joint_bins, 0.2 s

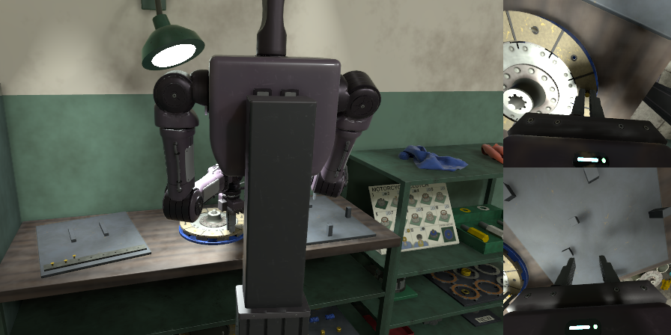R joints 22 -4 17 77 -55 -102 48, 537 -236 127, 0 0 -100, -14 -99 0, 45. L joints 1 0 -20 89 -19 -90 -24, 427 70 49, 1 0 -100, -89 -45 -1, 8. Torso joints 875. Base. Camera -927 139 689, 95 -10 -29, -9 -100 3

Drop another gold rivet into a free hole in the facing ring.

128 128 128 128 128 128 128 105 129 128 128 127 128 129 128 45 128 128 128 128
